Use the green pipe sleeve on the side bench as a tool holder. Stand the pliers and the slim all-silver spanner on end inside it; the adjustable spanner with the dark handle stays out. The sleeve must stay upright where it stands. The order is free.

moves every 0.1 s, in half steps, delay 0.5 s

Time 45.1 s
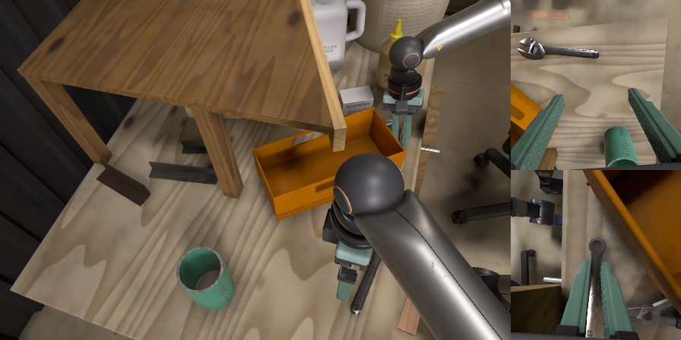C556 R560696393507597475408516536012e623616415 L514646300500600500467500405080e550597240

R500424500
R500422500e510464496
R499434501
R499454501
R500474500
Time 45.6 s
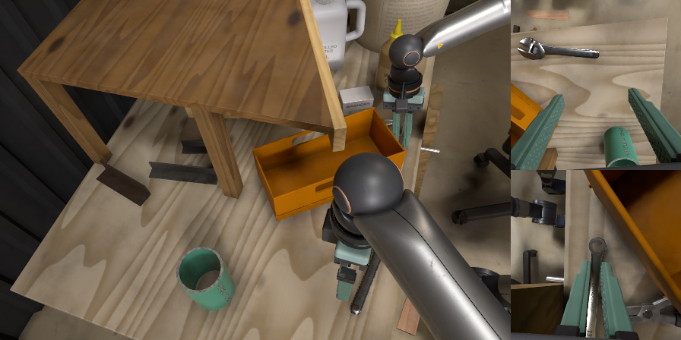C556 R560692393507597475408516536012e625614415 L514646300500600500467500405080e550597240

R500490500
hold
hold
R500498500 L500500500501498499494
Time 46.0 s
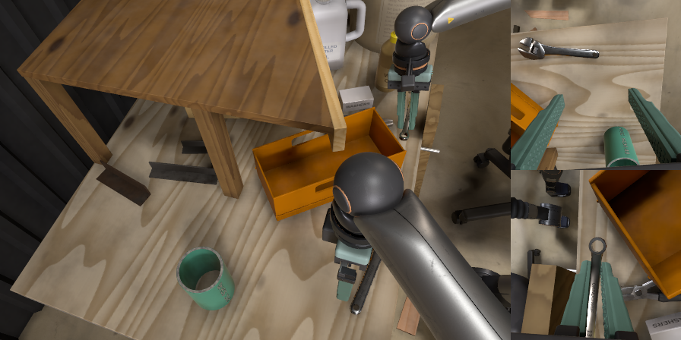C556 R560677393507597475408516536012e626608415 L514646300500600500467500405080e550597240

R497488500503498503500 L501502504503488494500
R496472498504494507500 L504504510505478487491
R492450497508486512500 L508506517507466480500
R489430494511478515500 L509506524510456475495
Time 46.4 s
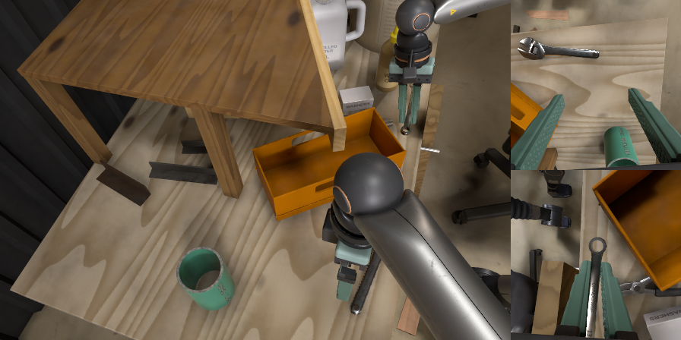C556 R560675393507597475408516536012e626608415 L514646300500600500467500405080e550597240

R481416485516472521500 L509504527510452475500
R473416473521468526500e511456485 L509502527508452473494
R469434460524464529500e505458482 L509498527508454473500
R467456449527462530500 L507496529508454473495
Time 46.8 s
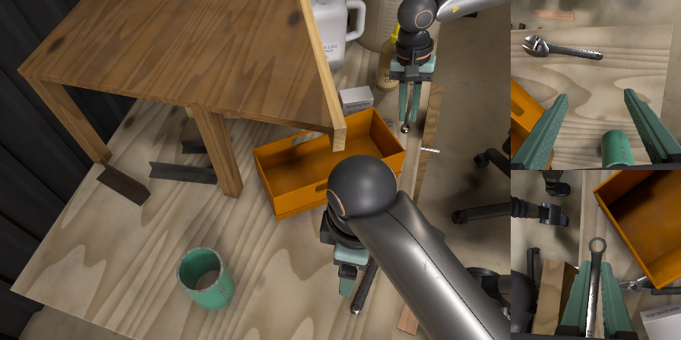C556 R559671393505597477406512533012e628605415 L514647302506600503479504402068e550599242

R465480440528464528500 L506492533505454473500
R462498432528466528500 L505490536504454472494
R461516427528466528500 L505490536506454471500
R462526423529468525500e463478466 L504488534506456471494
